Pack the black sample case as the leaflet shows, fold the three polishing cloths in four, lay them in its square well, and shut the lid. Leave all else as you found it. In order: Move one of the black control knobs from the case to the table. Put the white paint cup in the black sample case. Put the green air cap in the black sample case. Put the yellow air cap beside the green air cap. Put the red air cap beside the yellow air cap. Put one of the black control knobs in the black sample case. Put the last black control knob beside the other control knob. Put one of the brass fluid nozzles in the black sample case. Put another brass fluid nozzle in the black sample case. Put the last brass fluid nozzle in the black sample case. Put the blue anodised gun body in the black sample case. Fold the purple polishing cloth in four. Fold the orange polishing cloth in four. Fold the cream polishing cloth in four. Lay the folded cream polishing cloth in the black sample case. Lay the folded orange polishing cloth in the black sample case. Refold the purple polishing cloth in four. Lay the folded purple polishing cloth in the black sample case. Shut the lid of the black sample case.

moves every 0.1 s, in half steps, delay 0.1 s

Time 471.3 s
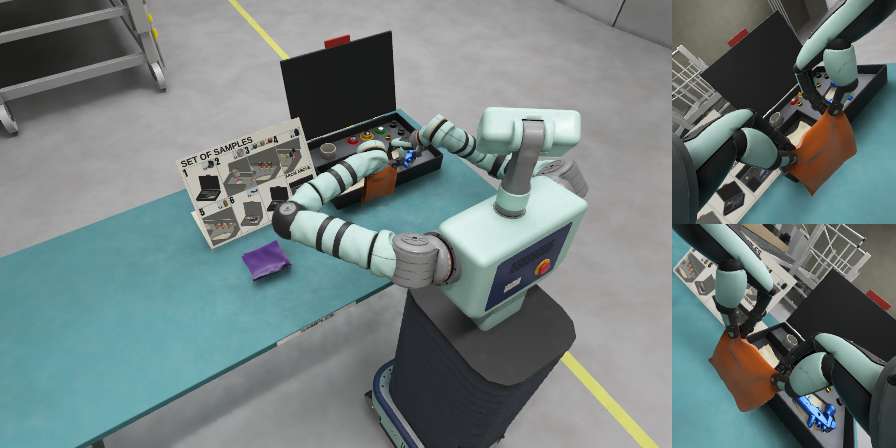C548 R542740527480598493431491572000t514535602i516547604m504546604e627741527 L525739517516598514530509405001t511467605i516456606m504451604e472705436

hold
hold
hold
hold
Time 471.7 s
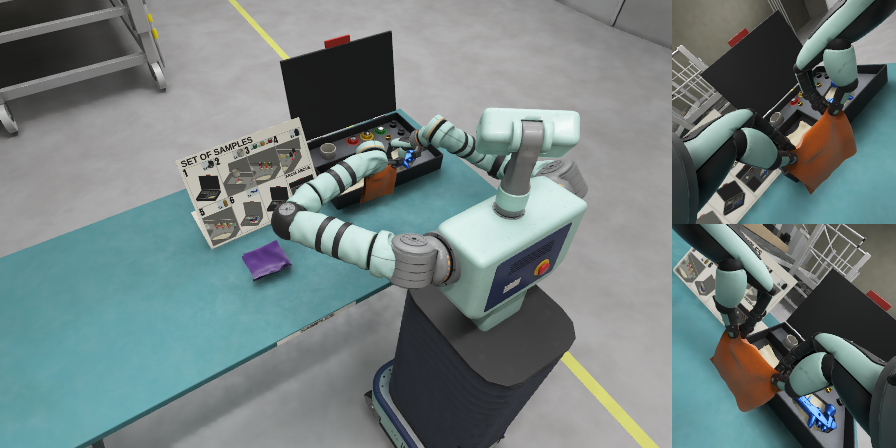C548 R542740527480598493431491572000t514535602i516547604m504546604e627741527 L524739517516598514530509405001t511467605i516456606m504451604e472705436

hold
hold
hold
hold
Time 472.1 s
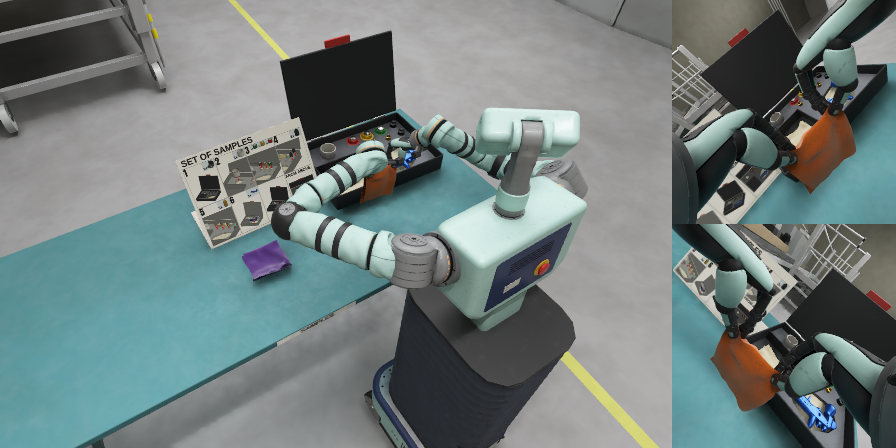C548 R542740527480598493431491572000t514535602i516547604m504546604e627741527 L524739517516598514530509405001t511467605i516456606m504451604e471705436

hold
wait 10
R492488515 L492488515
R483478531 L483478531
R480474536500502500500 L478474537500502500500
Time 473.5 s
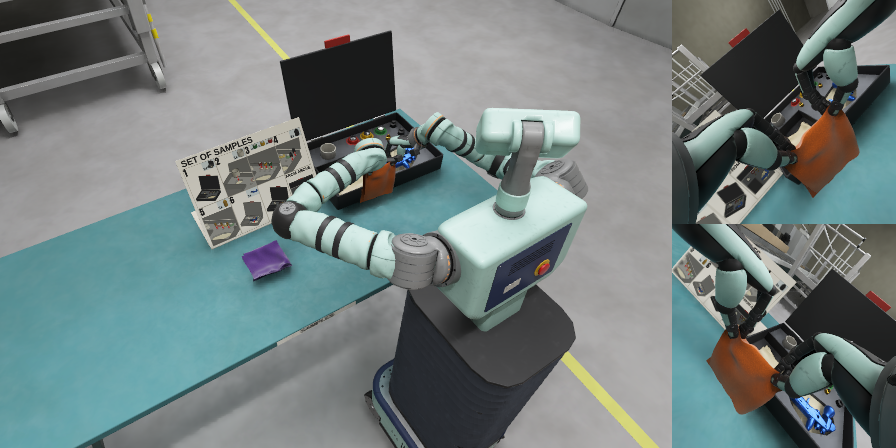C548 R541738530480598493431491572000t514535602i516547604m504546604e626740528 L523738519516598514530509405001t511467605i516456606m504451604e472705436

R480474536 L478476537
R478476535 L478476537
R480478534 L480476536
R480480536 L478480537
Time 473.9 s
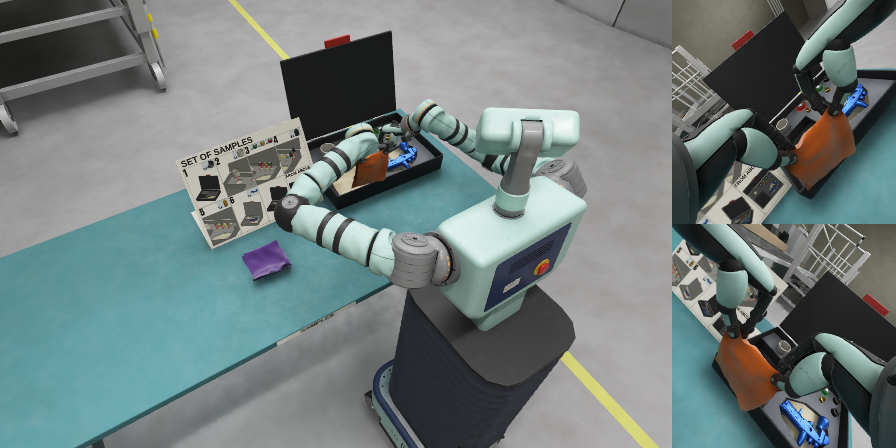C548 R535733538481598493432492573000t514535602i516547604m504546604e622735529 L518733528516598513529508405001t511467605i516456606m504451604e473703439

R479484539498502501500 L478486537500500500500
R479488539 L479488539497500499500
R478490537498500501500 L479490539
R482492533 L482492533500500500500
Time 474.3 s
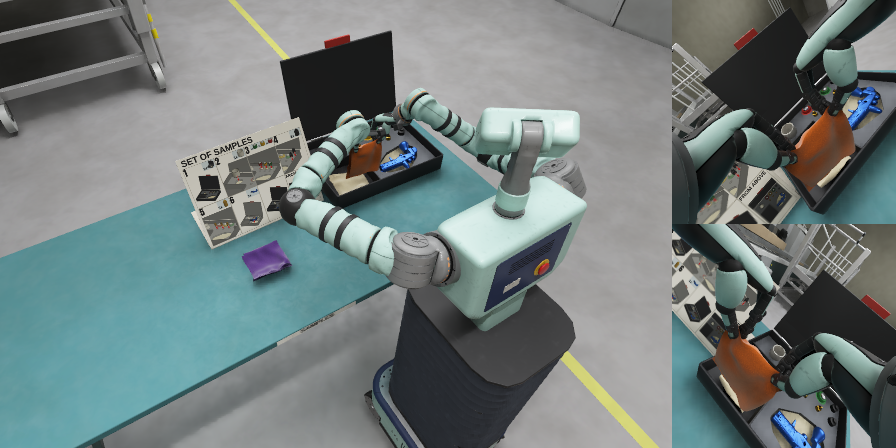C548 R530731547481598491432493573000t514535602i516547604m504546604e618730530 L513731537517598511529506404001t511467605i516456606m504451604e476701444

R486492528500500500500 L485492526500500500500
R491492518 L489492518500500500500
R495492510500500500500 L493494511
R497496505
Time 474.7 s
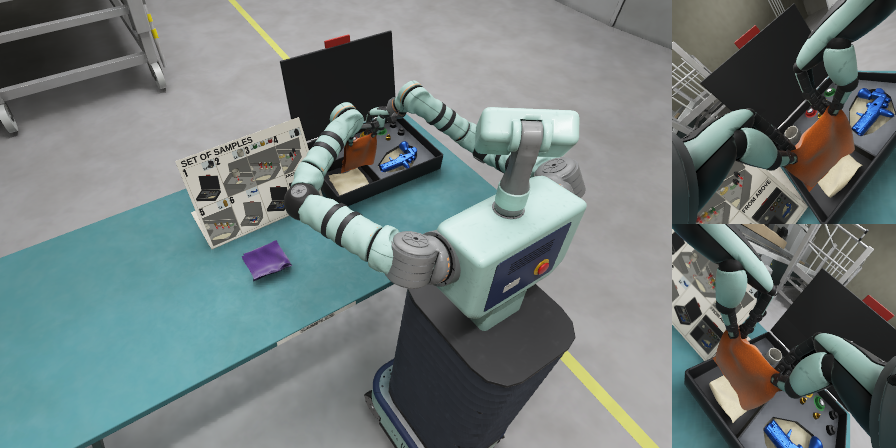C548 R527730553482598490432495573000t514535602i516547604m504546604e614727530 L509730543517598511528505404001t511467605i516456606m504451604e479701448

L502496499
hold
hold
hold
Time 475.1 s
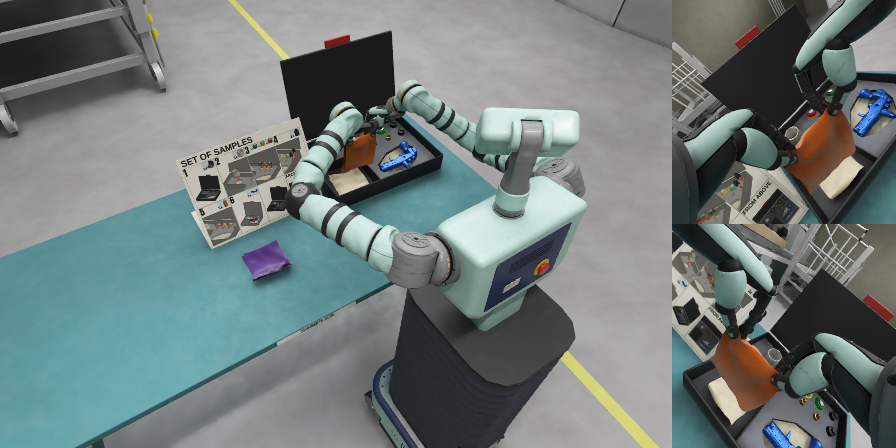C548 R526730553482598490432495573000t514535602i516547604m504546604e614726530 L509730543517598511529506404001t511467605i516456606m504451604e479701448

hold
hold
R501502497 L499502498
R501516497e497516505 L499516498e500524506
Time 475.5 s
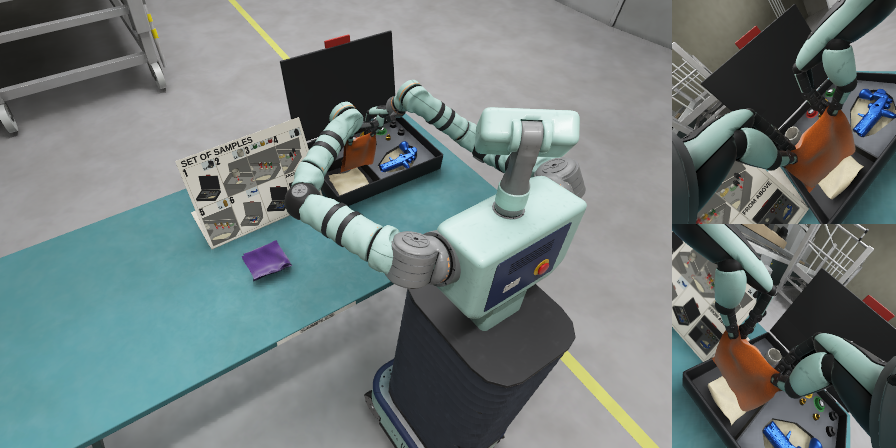C548 R526730553482598490432495573000t514535602i516547604m504546604e614726530 L509730543517598511529506404001t511467605i516456606m504451604e479701448

R502534499499500498500e500530513 L502534499497500499500e497544509
R500548500e504540518 L500548500e493556511
R499548503e506540517 L499550503e490556509
R500544500e504540518 L500546500e490552508
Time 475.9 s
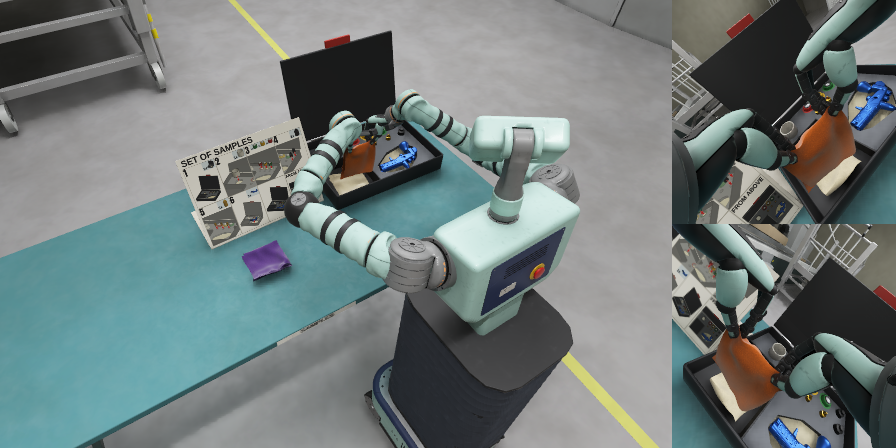C548 R526740554483598490432495573000t514535602i516547604m504546604e615733533 L509739543518598510529504404001t511467605i516456606m504451604e478709449

R503538497e504538518 L503538497e490548508
R503534495e502536518 L503532495e490546509
R503532495e502534518 L503532497e490546509
R502530499e502532520 L501532497e490544509
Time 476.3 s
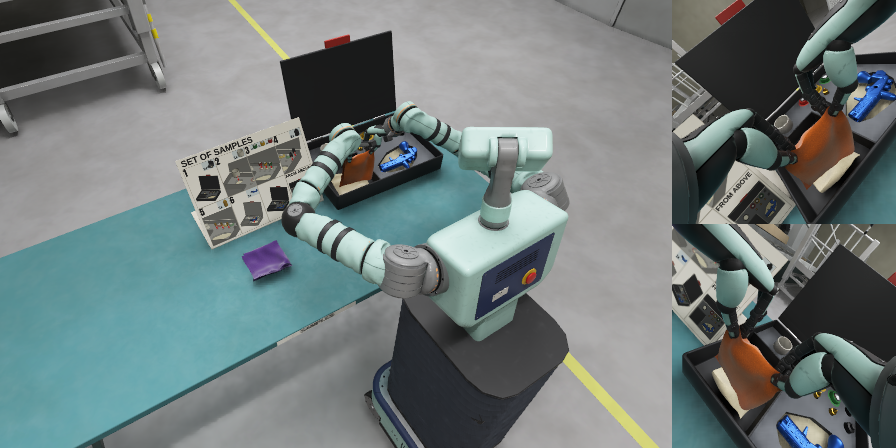C548 R526749554482598490432495573000t514535602i516547604m504546604e616741537 L509749543518598510529505404001t511467605i516456606m504451604e475720451

R501528497e503526522 L501528497e489540510
R503520497e504518526 L503520497e489534510
R503504497e505502522 L503504495e492520507
R503492495e503492509 L503494495503500501500e497506503
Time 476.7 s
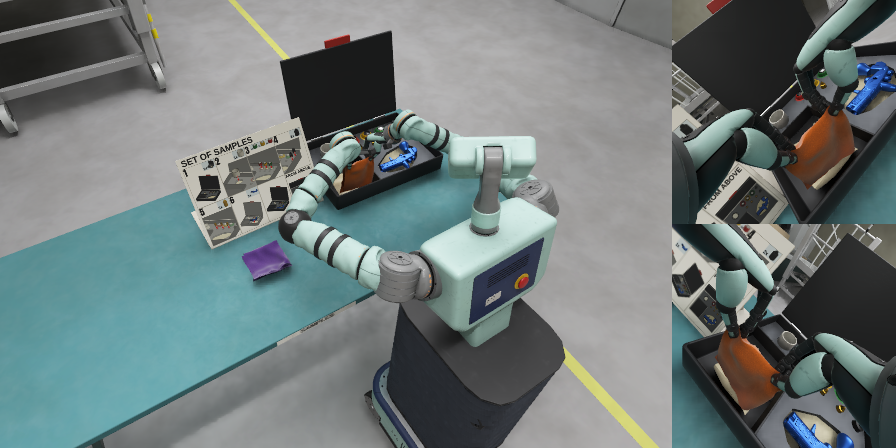C548 R526755554482598490432495573000t514535602i516547604m504546604e617747542 L509755543518598510529505404001t511467605i516456606m504451604e472729452

Re502494499
L503498495500500500500
R502502499500500500500
R501502502
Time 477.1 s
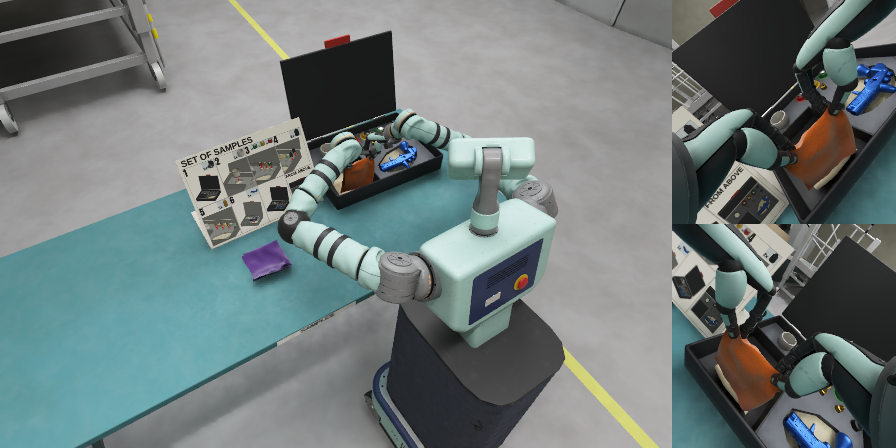C548 R527754553482598490432495573000t514535602i517547604m504546604e618745543 L509754543517598511529506404001t511467605i516456606m504451604e472729452

hold
L502498499
hold
Rt501513495
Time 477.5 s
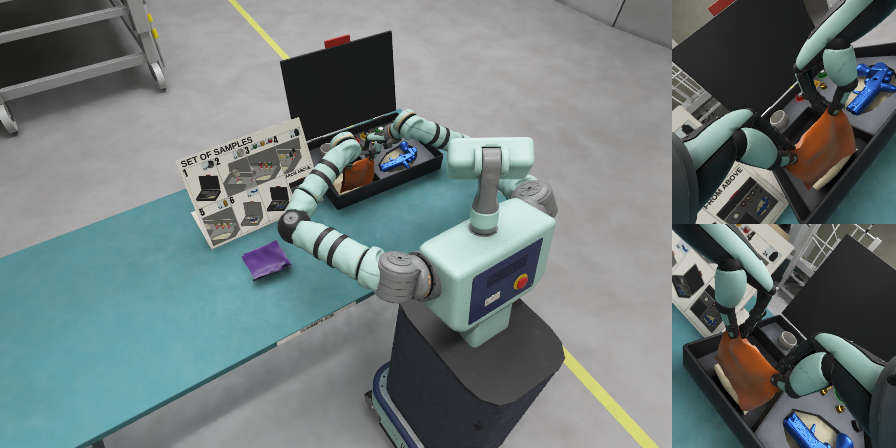C548 R526755553482598490432495573000t514535602i517547604m504546604e618746543 L509755543518598511529505404001t511467605i516456606m504451604e472729452

hold
hold
Ri500489496
hold
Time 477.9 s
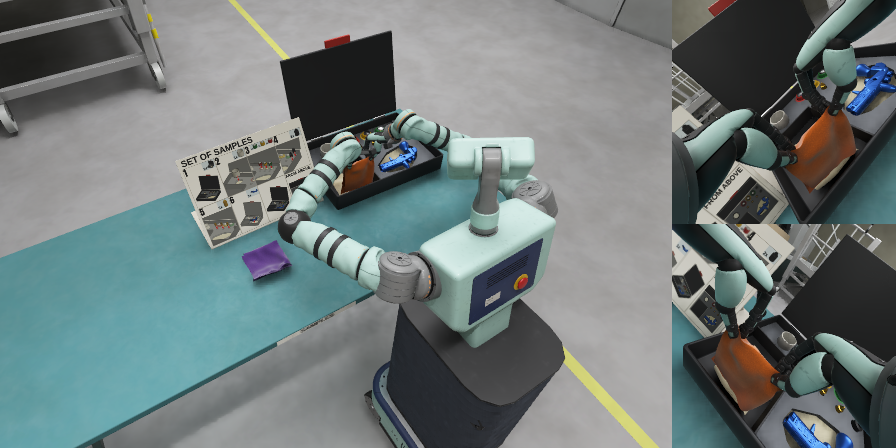C548 R527755553482598490432495573000t514536603i517548604m504546604e618746543 L509754543517598511529505404001t511467605i516456606m504451604e472729452

Rm500496499
hold
Rt501514494
Rm500496498
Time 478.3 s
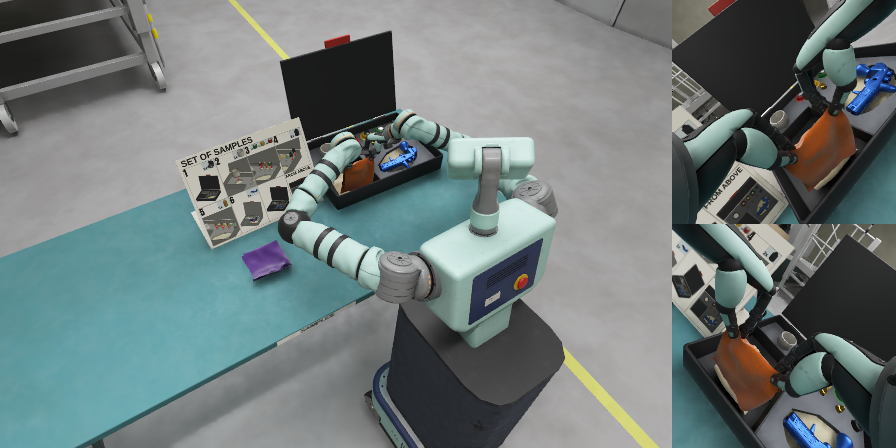C548 R527755553482598490432495573000t514535603i517547605m504546604e618746543 L509755543517598511529505404001t511467605i516456606m504451604e472729452

hold
Ri500489496
hold
hold
hold
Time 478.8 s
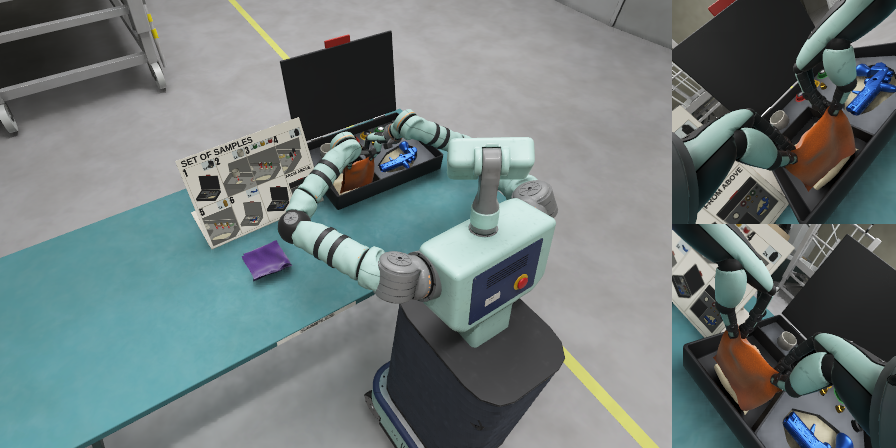C548 R527755553482598490432495573000t514535603i517547605m503546604e618746543 L509755543517598511529505404001t511467605i516456606m504451604e472729452

Ri500489495
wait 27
R494502513 L494502513
R487508525 L487508525
R485512530 L485512532
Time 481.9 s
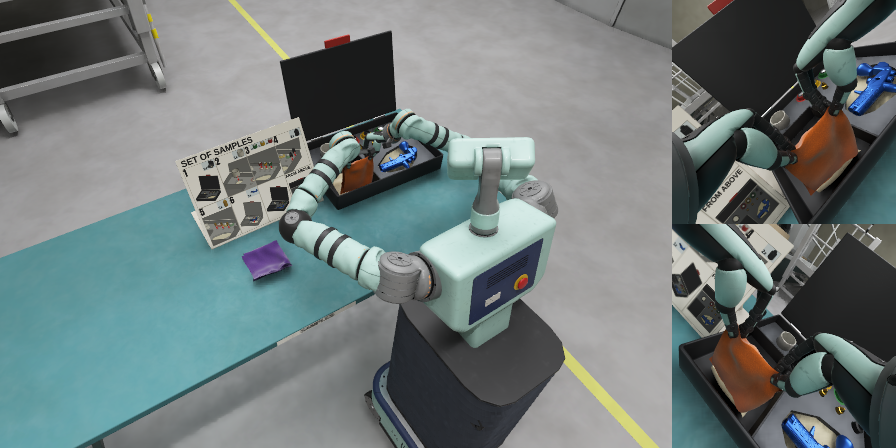C548 R525756556482598490432495573000t514535603i517547605m503546604e617746543 L508755545518598511529505404001t511467605i516456606m504451604e472730453

R483512533 L483512533
R483516533 L483516531
R485522530 L485522530
R485526530 L485524530
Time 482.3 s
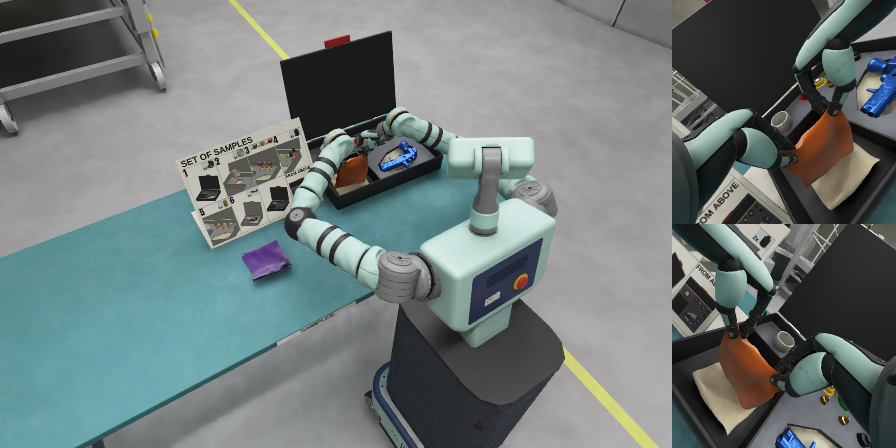C548 R522759562483598490432496573000t514535603i517547605m503546604e614747542 L504759552518598510529505404001t511467605i516456606m504451604e476732457

R484526528 L484528528
R487528525 L485530526
R489530525 L489530523
R490532520 L490530520
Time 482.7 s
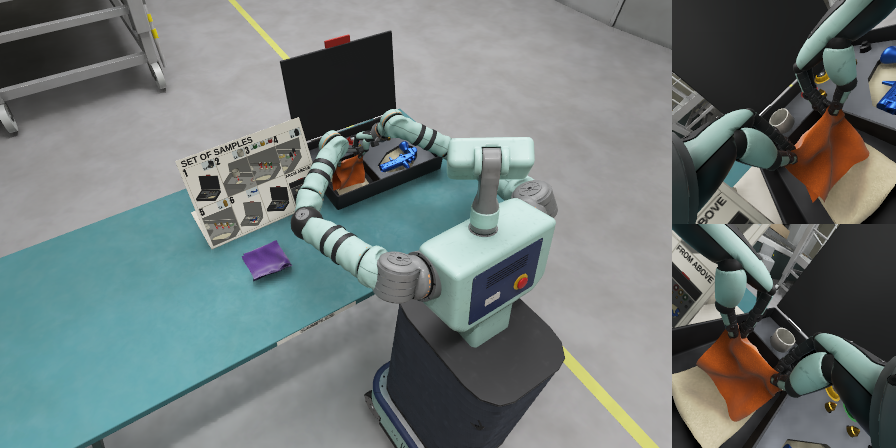C548 R518767570483598490432496573000t514535603i517547605m503546604e611749540 L500767560518598510529505404001t511467605i516456606m504451604e479736461

R491532518 L490532520
R491530518 L491532518
R491530518 L493530517
R494526515 L492526513
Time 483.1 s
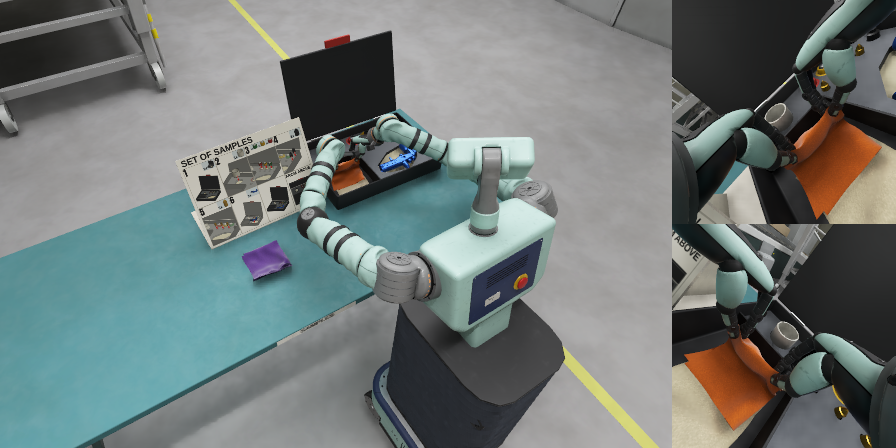C548 R515775575483598490432496573000t514535603i517547605m503546604e608751539 L498774565518598510529505404001t511467605i516456606m504451604e483739464

R495524510 L495524510
R498520507 L498520507
R499514504 L499516504
R501510502 L499508503
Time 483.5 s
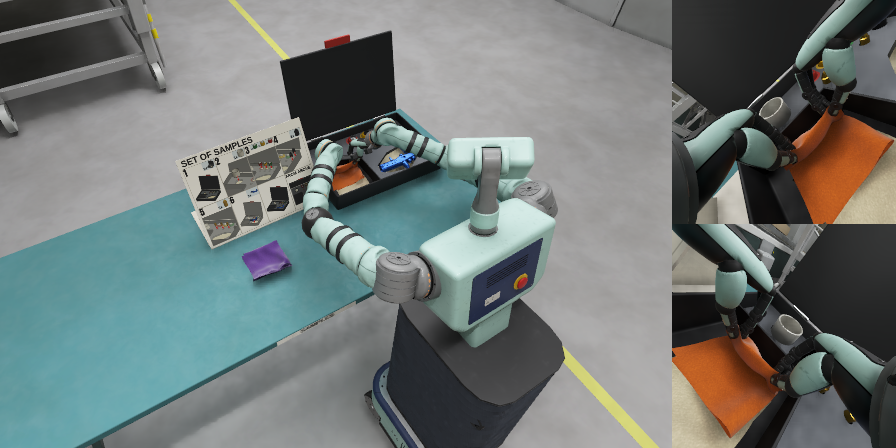C548 R514780578483598490432495573000t514535603i517547605m503546604e606752537 L496780568518598511529505404001t511467605i516456606m504451604e486742466

R500506500501500502500 L500504500
L501500497
hold
hold
hold
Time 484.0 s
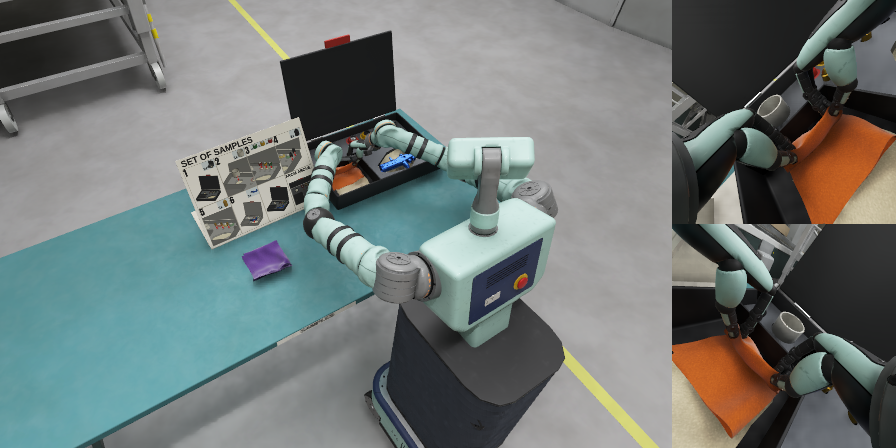C548 R514782578482598490432495573000t514535603i517547605m503546604e606753537 L496782568517598511529505404001t511467605i516456606m504451604e487743467

R503478495499500498500 L503478495497500499500
R504458492497500499500 L504458492
R506450492496500499500 L505450490497500499500
R505450490495500497500 L506452487495500497500
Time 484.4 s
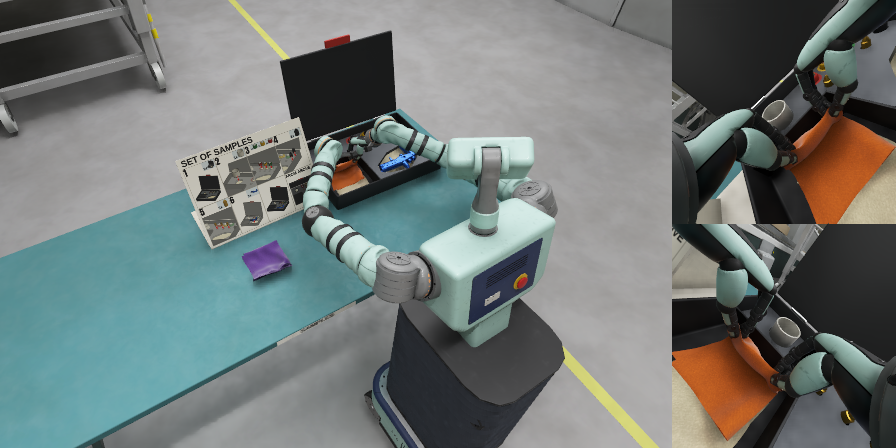C548 R514777577483598489432496573000t514535603i517547605m503546604e606751538 L496776567518598510529504404001t511467605i516456606m504451604e487741467

R508452485492500494500 L508452485491500497500
R511452482489500493500 L509452482487500494500
R512452479487500494500 L512452479487500492500
R511452477487500492500 L513452477487500492500
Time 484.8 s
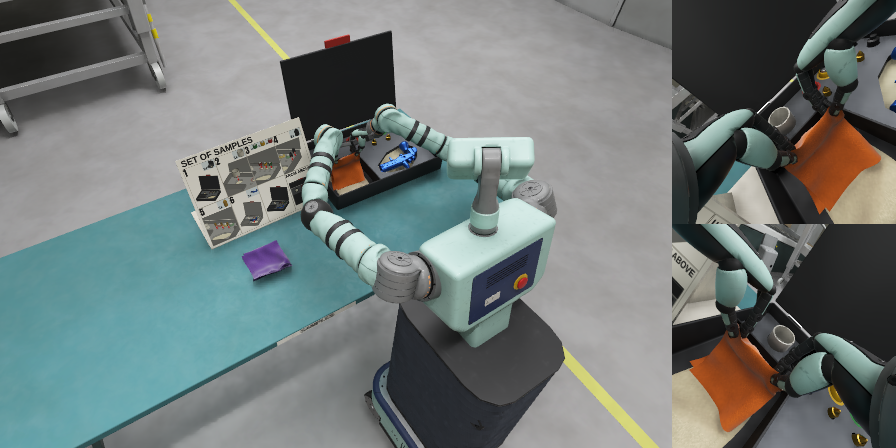C548 R515768575486598483432503573000t514535603i517547605m503546604e605745539 L498768565521598504529497404001t511467605i516456606m504451604e486735467

R513454477487500492500 L513454477487500494500
R513458477487500494500 L513460475487500494500
R513468477487500494500 L513466475487500494500
R513476475489500493500 L513476475487500494500
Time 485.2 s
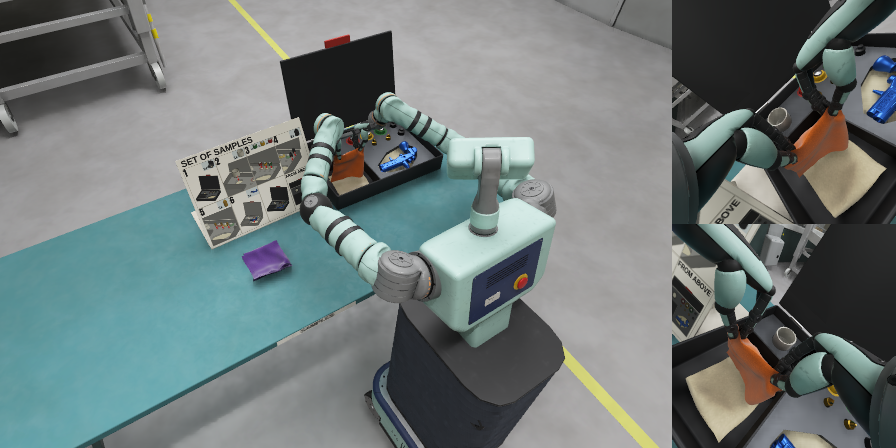C548 R518758569492596473433515572000t514535603i517547605m503546604e603740540 L501758559527596493529485405001t511467605i516456606m504451604e485729468

R515482474489500493500 L513482475489500493500
R515484474489500493500 L513486477490500495500
R511486477490500495500 L511488477490502495500
R509488482492500496500 L510488480492502496500
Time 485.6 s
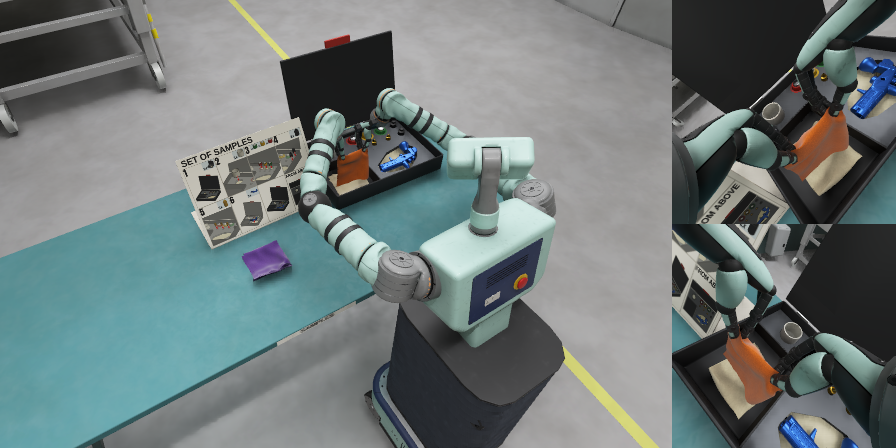C548 R521755564496594466434523571000t514535603i517547605m503546604e604737540 L503755555531594486528477407001t511467605i516456606m504451604e485726467

R508492487495500497500 L508490485495500497500
R507494489495500497500 L505494490495500497500
L504496494
L503496497
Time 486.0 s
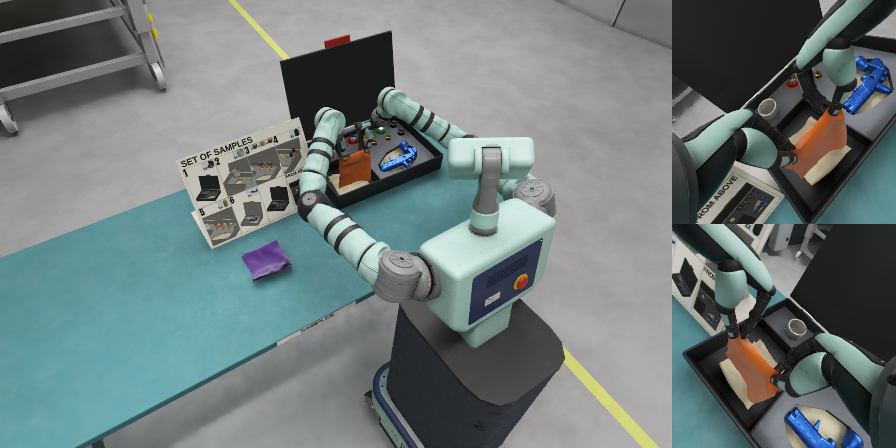C548 R523753561498592461434528570000t514535603i517547605m503546604e604736541 L505753551534592482527472408001t511467605i516456606m504451604e484725467

hold
hold
hold
hold
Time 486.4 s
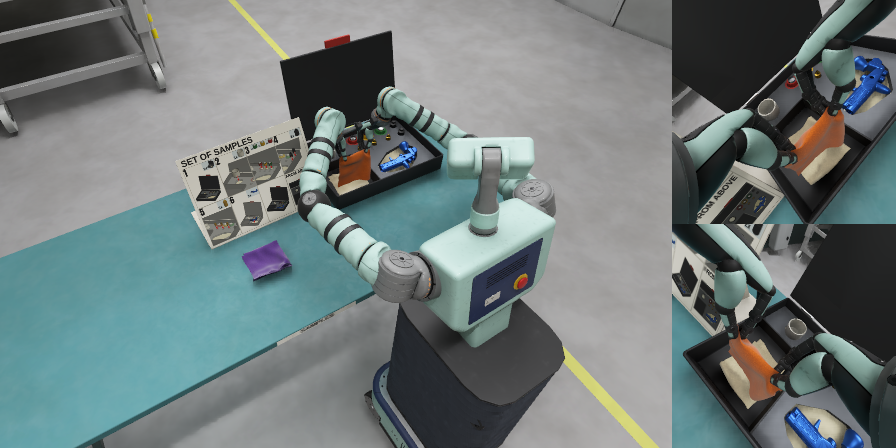C548 R523753561498592461434528570000t514535603i517547605m503546604e604736541 L505753551534592481527472408001t511467605i516456606m504451604e484725467

hold
hold
hold
hold
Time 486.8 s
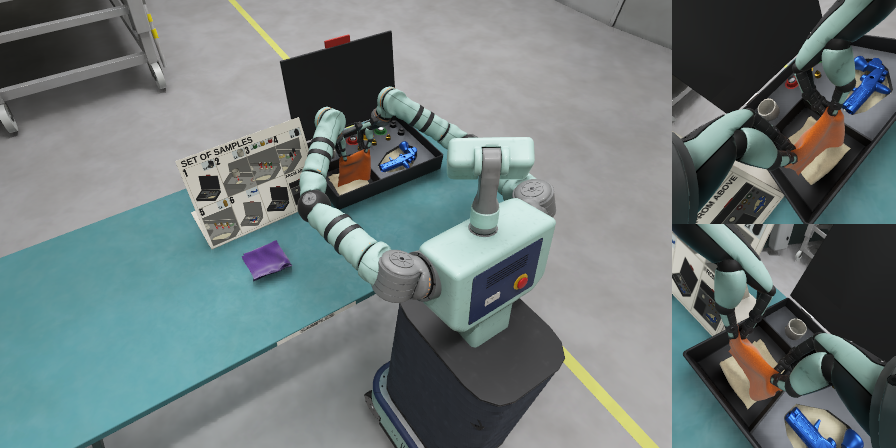C548 R523753561498592461434528570000t514535603i517547605m503546604e604736541 L505753551534592481527472408001t511467605i516456606m504451604e484725467

hold
hold
R508496485503498501500 L508496485503500501500
R514496472505498503500 L514496472505500503500
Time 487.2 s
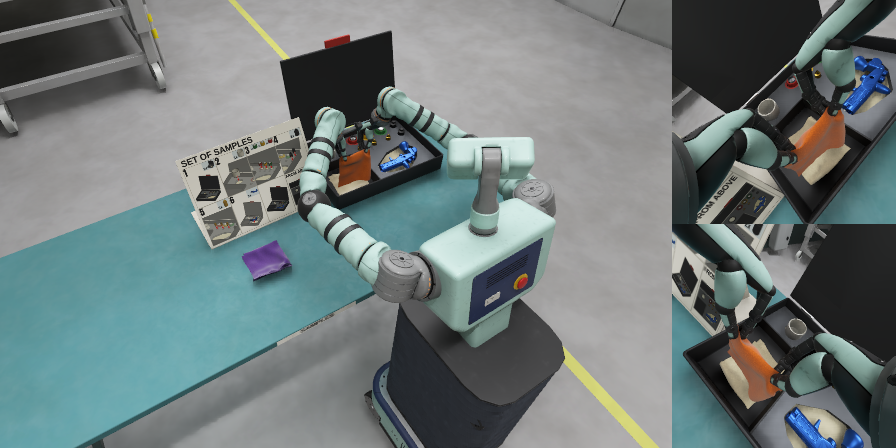C548 R523753561498592461434528570000t514535603i517547605m503546604e604736541 L505753551534592482527472408001t511467605i516456606m504451604e484725467

R517496469505500503500 L515496468505500503500
R518496471505500503500 L515498470505500503500
R515498474505500503500 L515500474505500503500
R511502477503500503500 L511502477504500501500e484502484
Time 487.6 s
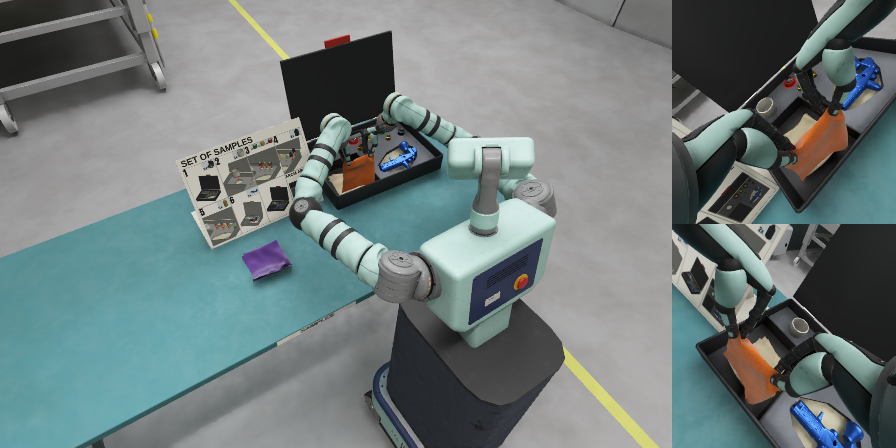C548 R526753556496594465433524571000t514535603i517547605m503546604e610739542 L508753546532594485527476407001t511467605i516456606m504451604e479727461

R510506484 L507506483503500501500
R505510490 L505508490
R503512497 L501512497
R501514502 L499516503
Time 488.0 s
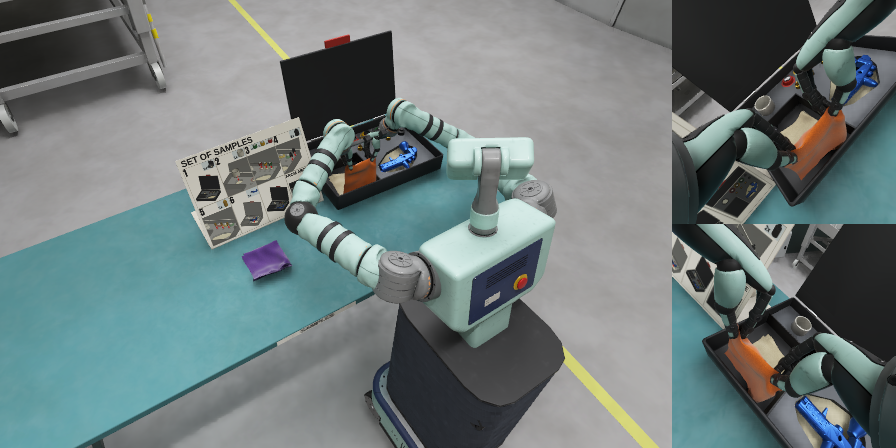C548 R527756552495594467433522571000t514535603i517547605m503546604e612742543 L510755542530594488528479406001t511467605i516456606m504451604e476727458

R495514510 L496514512
R489514518 L492514520
R487514525 L487514523
R488512527503500501500 L485514526
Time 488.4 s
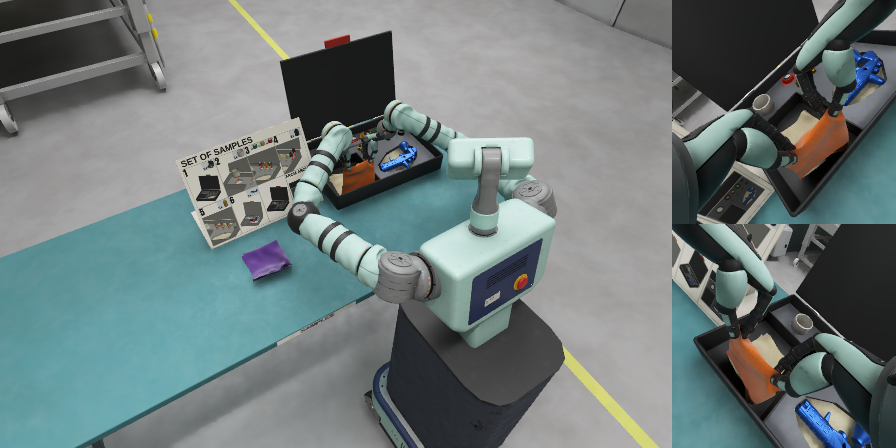C548 R526760556495594466433522571000t514535603i517547605m503546604e611744542 L508759546531594487528478406001t511467605i516456606m504451604e478730460

R487512525 L489514525
R489514523503500501500 L490514520503500501500
R489516518504500501500 L490514520
R491516518505500503500 L490514520505498503500
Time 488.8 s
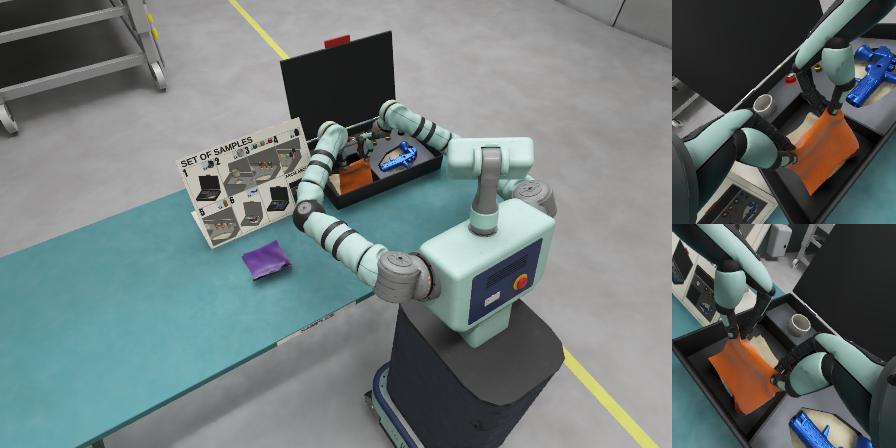C548 R523763561495594467433521571000t514535603i517547605m503546604e608744541 L505763551530594487527479406001t511467605i516456606m504451604e481732463

R493512517 L490514516
R494510513503500501500 L492510513503500501500
R494506508 L497506509
R497504505 L499502504503500501500
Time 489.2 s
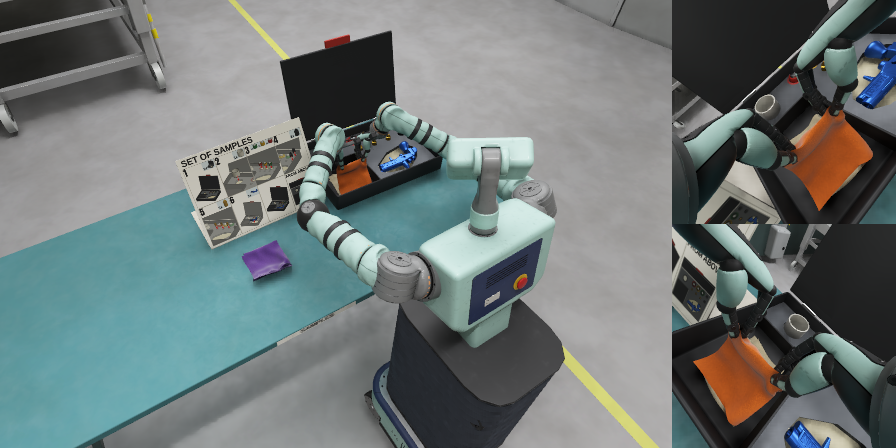C548 R521767566494595469432519571000t514535603i517547605m503546604e606745540 L503767556530595489528481406001t511467605i516456606m504451604e483733466

L500500500
hold
hold
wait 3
R496508508503500503500 L494508506503500501500
